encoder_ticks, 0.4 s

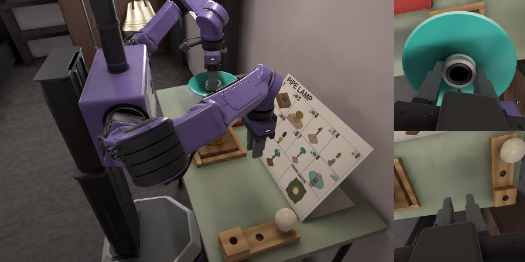R joints 157 53 36 121 -28 -95 65, 410 -240 992, 0 0 -100, 18 -98 0, 22. L joints 127 30 87 115 90 111 -143, 339 35 1056, 0 1 -100, -19 -98 -1, 51. Torso joints 665. Base. Camera 210 -781 1545, 6 76 -65, 99 -12 -5
3838,2648,2459,3427,1729,969,2792,22,3497,2387,3040,3353,3068,3315,423,51,665,0,0,2048

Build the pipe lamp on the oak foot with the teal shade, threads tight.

3838,2648,2459,3427,1730,969,2792,22,3492,2391,3042,3353,3069,3314,764,66,665,0,0,2048
